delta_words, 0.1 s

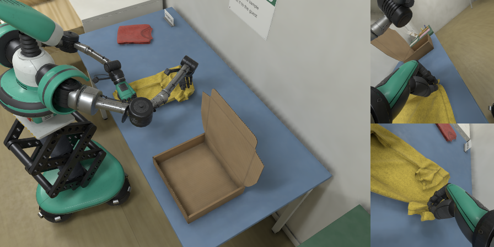R 5 1125 1080, 10 98 -19, -29 21 93, 0, tips 15 46 121, 21 53 125, 4 54 124, -13 51 121, -27 53 109. L -267 1153 955, 13 96 -25, -53 28 80, 0, tips 14 -35 125, 22 -49 125, 4 -50 126, -13 -47 122, -28 -49 109. Base. Camera 1194, 1 80 60, 100 -1 0

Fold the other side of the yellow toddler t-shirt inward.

R left 2 up 1 away 3 tipaway 0t501507497i499493497m500498499r500500500l500499500 L left 1 away 1 tipnear 1t502478492i498510496m501506497r500499500l500500500 B500500500
